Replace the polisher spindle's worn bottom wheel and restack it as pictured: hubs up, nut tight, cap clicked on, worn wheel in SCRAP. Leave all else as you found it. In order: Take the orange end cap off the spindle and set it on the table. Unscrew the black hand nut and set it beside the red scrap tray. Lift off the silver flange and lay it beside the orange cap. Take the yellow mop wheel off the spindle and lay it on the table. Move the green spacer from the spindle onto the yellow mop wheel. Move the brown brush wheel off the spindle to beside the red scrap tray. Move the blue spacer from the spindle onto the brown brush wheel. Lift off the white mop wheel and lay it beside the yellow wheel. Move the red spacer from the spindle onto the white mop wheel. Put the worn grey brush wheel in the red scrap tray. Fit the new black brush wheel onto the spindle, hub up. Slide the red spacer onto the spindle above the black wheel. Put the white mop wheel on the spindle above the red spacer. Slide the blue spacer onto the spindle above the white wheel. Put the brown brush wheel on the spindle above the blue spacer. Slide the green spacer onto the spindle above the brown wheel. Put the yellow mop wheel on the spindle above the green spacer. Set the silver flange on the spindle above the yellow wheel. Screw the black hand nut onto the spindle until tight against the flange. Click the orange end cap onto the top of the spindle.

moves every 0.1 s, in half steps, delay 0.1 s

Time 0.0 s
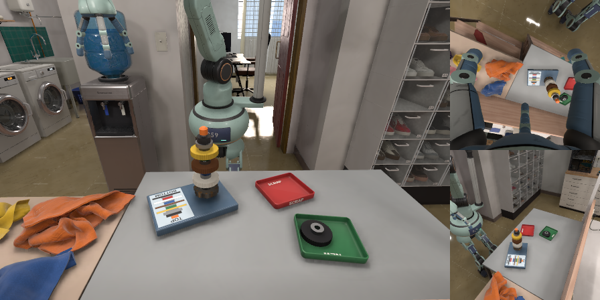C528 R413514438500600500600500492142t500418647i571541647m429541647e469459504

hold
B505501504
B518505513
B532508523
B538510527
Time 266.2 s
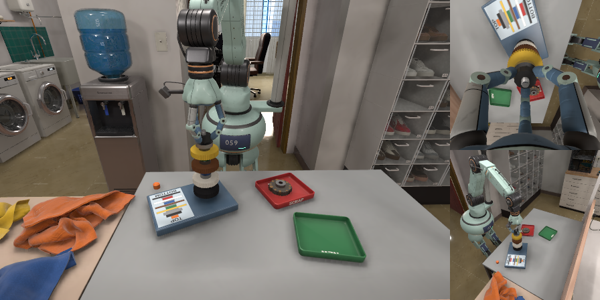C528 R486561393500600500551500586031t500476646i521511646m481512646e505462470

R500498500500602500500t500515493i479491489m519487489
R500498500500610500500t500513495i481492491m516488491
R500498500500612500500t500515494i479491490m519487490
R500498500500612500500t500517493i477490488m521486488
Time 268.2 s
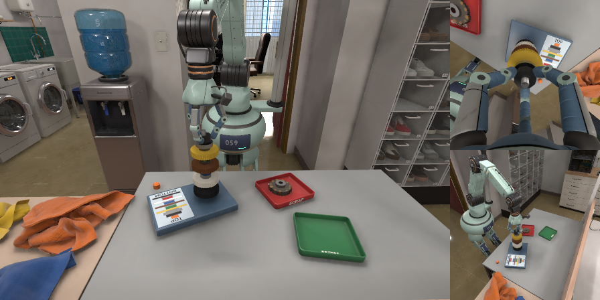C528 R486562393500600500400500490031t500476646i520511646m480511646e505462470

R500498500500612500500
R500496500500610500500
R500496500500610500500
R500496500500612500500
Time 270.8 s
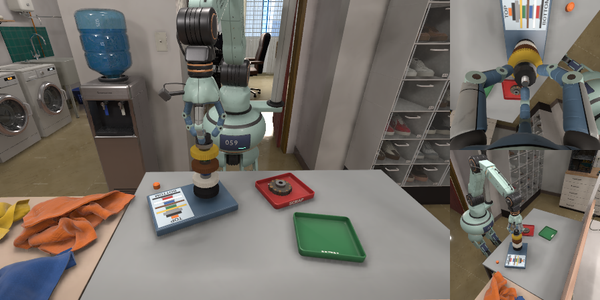C528 R486561393500600500507500600046t500469646i527516646m473516646e505462470

R500502500500450500500
R500502500500418500500
R500500500500396500500
R500500500498390500500
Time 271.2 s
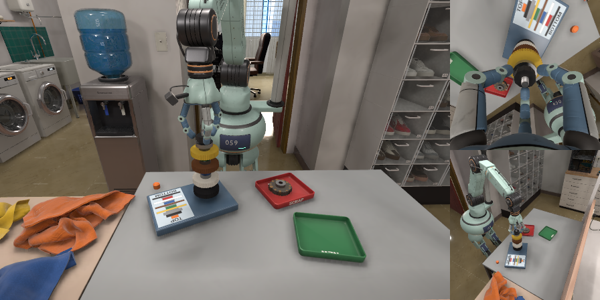C528 R486561393500600500452500588046t500469646i527516646m473516647e505462470

R500500500498388500500
R500500500500390502500
R500500500500390502500
R500500500500390500500
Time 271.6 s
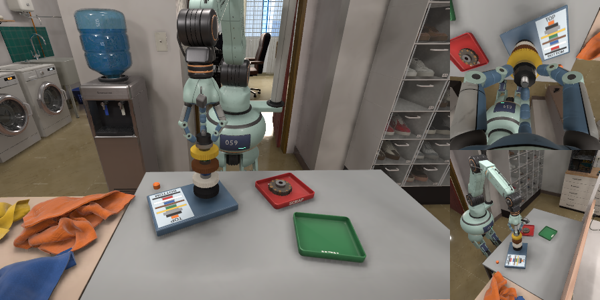C528 R486561393500600500406500533046t500469646i527516646m473516647e505462470

R500500500500390500500
R500500500500390500500
R500500500500390500500
R500500500500390500500
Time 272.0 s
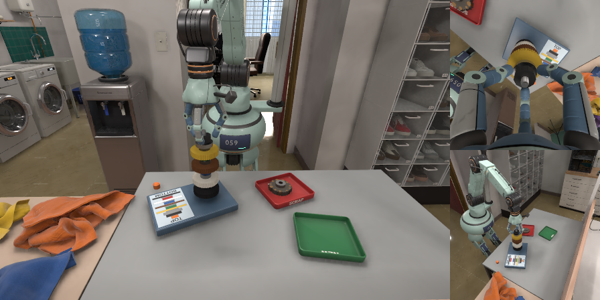C528 R486561393500600500417500444046t500469646i527516646m473516647e505462470

R500500500500388500500
R500500500500388500500
R500500500500390502500
R500500500500392502500
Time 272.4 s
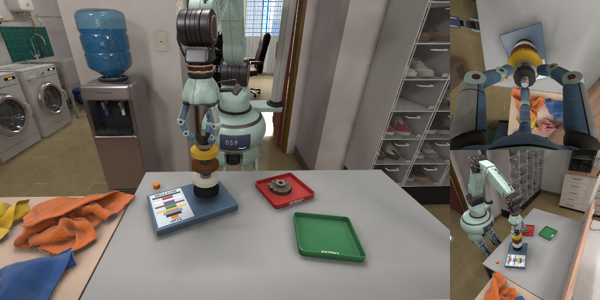C528 R486561393500600500475500403046t500469646i527516646m473516647e505462470

R500500500500388500500
R500500500500390500500
R500500500500390500500
R500498500500390500500
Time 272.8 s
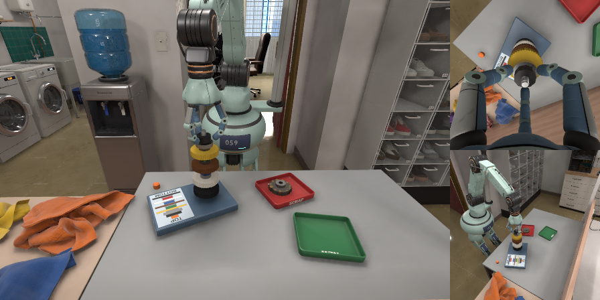C528 R486561393500600500554500416046t500469646i527516646m473516647e505462470

R500500500500388500500
R500500500498388500500
R500500500498388500500
R500500500500390502500
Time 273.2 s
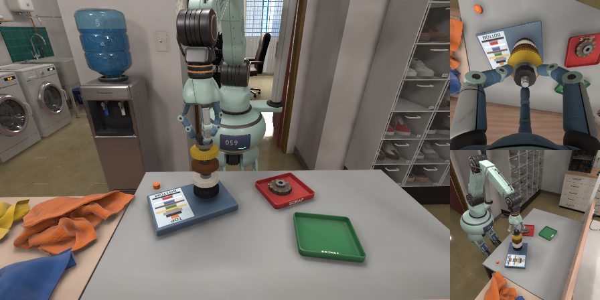C528 R486561393500600500599499485046t500469646i527516646m473516647e505462470

R500500500500392502500
R500500500500390500500
R500500500500390500500
R500500500498390500500
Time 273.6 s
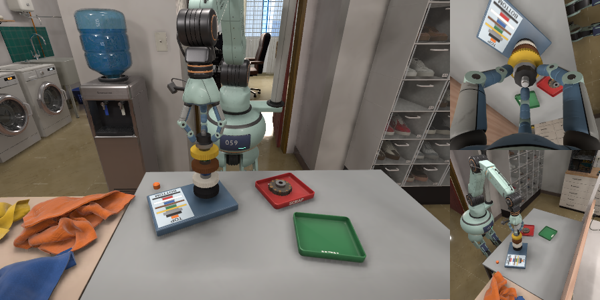C528 R486561393500600500572500569046t500469646i527516646m473516647e505462470

R500500500498412500500
R500500500500458502500
R500500500500490502500
hold
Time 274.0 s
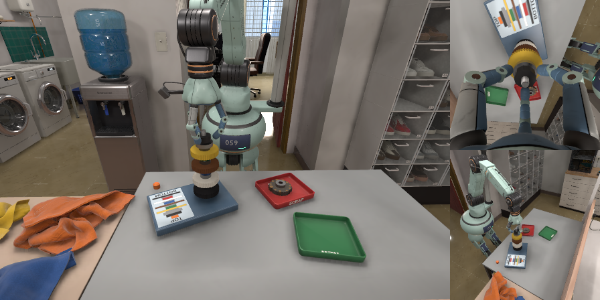C528 R486561393500600500539500592046t500469646i527516646m473516647e505462470

hold
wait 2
R500502500
R500504500
hold
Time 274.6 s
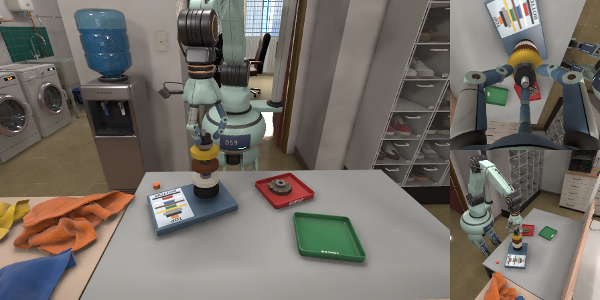C528 R486562393500600500540500592046t500469646i527516646m473516647e505462470

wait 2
Rt500504500i496498500m504497500
hold
Rt500504500i496498500m504498500
Rt500504500i496498500m504498500
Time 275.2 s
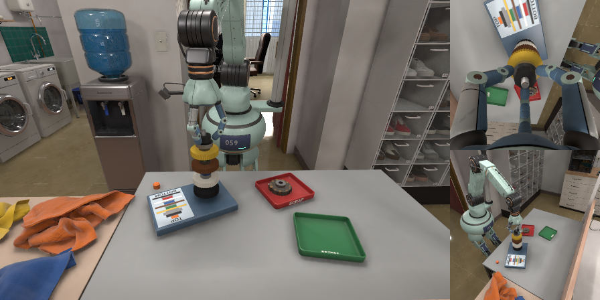C528 R486562393500600500540500592040t500472646i524514646m476514647e505462470

Rt500504500i496498500m504498500
Rt500504500i499499500m501500500
Rt500501500i499499499m502499499
R500500500t500507497i490494495m511494495
Rt500514493i481488490m520488489
Rt500519491i476486487m525485486
R500498500500508500500
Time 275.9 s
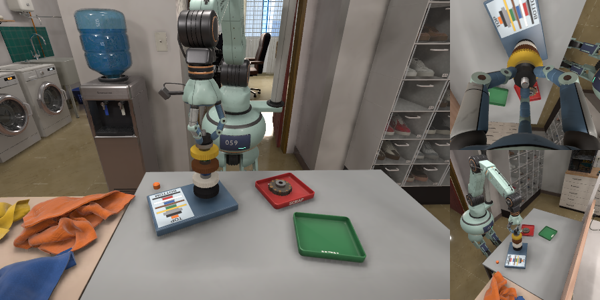C528 R486562393500600500540500592032t500477646i521513646m479512646e505462470

R500498500500522498500m523486487
R500498500500550498500
R500498500500584500500
R500498500500604500500
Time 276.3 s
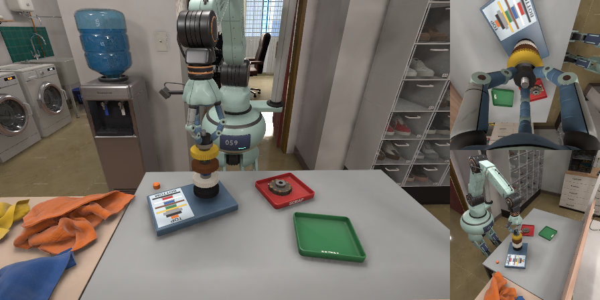C528 R486562393500600500556500583031t500477646i521512646m480512646e505462470

R500498500500608500500
R500498500500612498500
R500498500500610498500
R500498500500612498500
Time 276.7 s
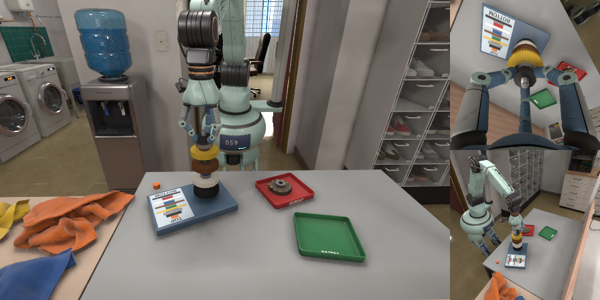C528 R486562393500600500598500517031t500477646i521512646m480512646e505462470

R500498500502612500500
R500498500502610500500
R500498500500610498500
R500498500500612498500
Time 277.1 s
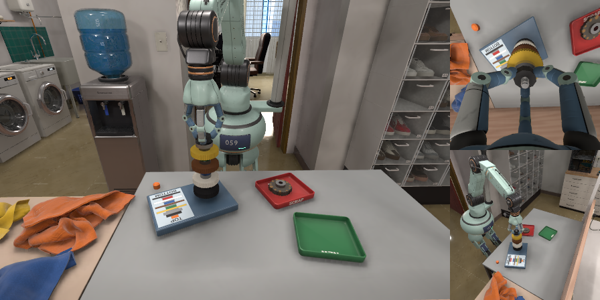C528 R486562393500600500579501439031t500477646i521512646m480512646e505463470

R500498500500610500500
R500498500500610500500
R500496500500610500500
R500496500500610498500
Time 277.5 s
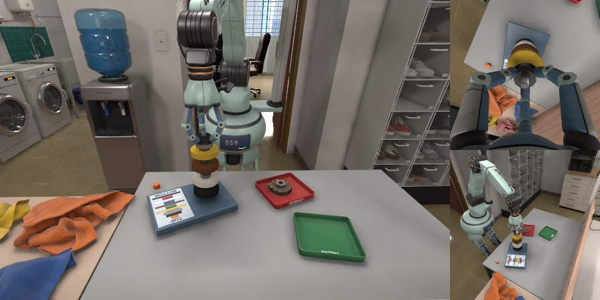C528 R486562393500600500508500400031t500477646i521512646m480512646e505463470

R502498500500610498500m522485487
R500496500500610500500
R500496500500610500500
R502496500500610500500
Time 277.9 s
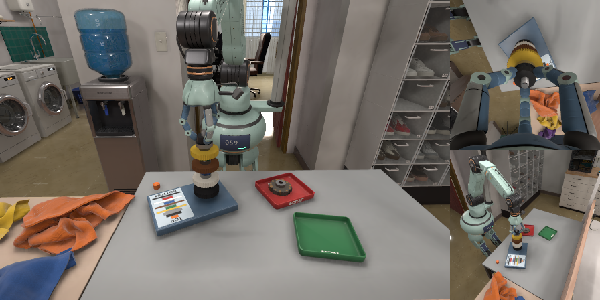C528 R486562393500600500432500427031t500477646i520512646m480512646e505463470

R500496500500610500500
R500496500500612500500
R500496500500612500500
R500496500500610500500
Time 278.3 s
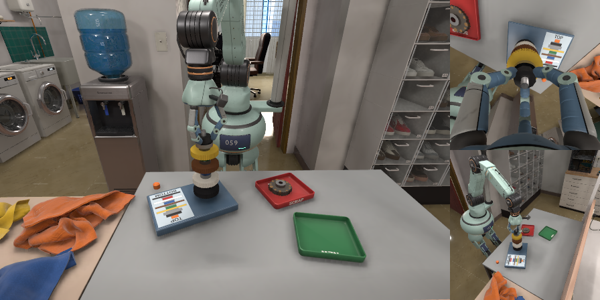C528 R486562393500600500400500501031t500477646i520512646m479512646e505463470

R500496500500612500500
R500496500500612500500
R500496500500610500500
R500496500500610500500
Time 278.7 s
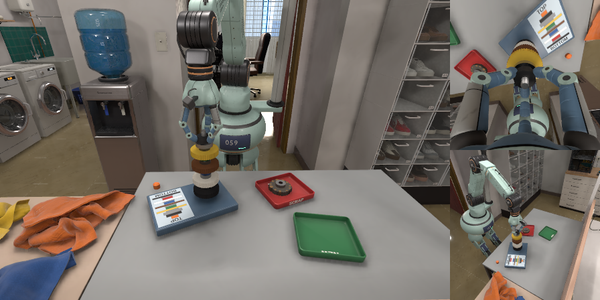C528 R486562393500600500434500575031t500477646i520512646m479512646e505463470

R500496500500610500500
R500496500500586500500
R500496500500542500500
hold
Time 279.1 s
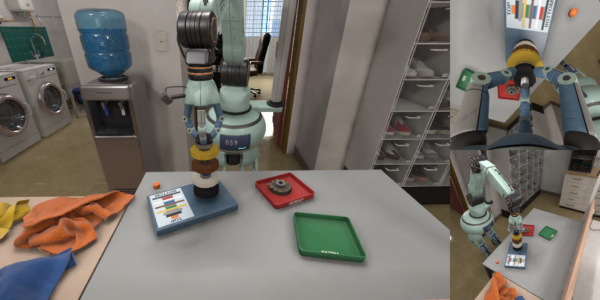C528 R486562393500600500506500600031t500477646i520512646m480512646e505463470

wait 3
R500494500
R500492500
hold
hold
Rt500510496i488493495m512492495
Rt500499500i499500500m501500500
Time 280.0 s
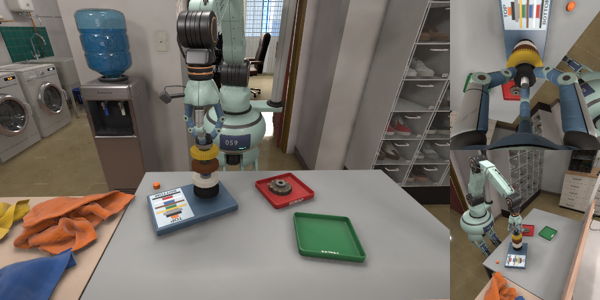C528 R486562393500600500508500600031t500477646i520512646m479512646e505463470

Rt500498500i502501500m498501500
R500494500t500496499i503502499m497502499
Rt500495500i505502499m495502499
Rt500495501i505502500
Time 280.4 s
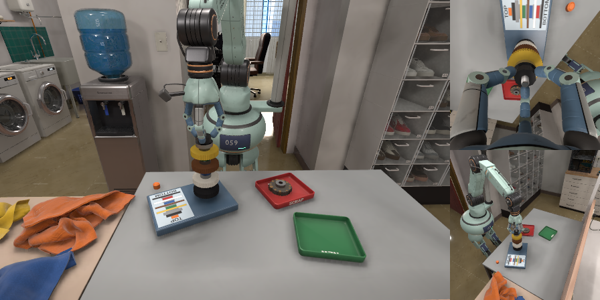C528 R486561393500600500508500600038t500473646i523514646m477514646e505462470

Rt500497501i503501501
hold
R500502500500492500500t500499500
R500502500500476500500
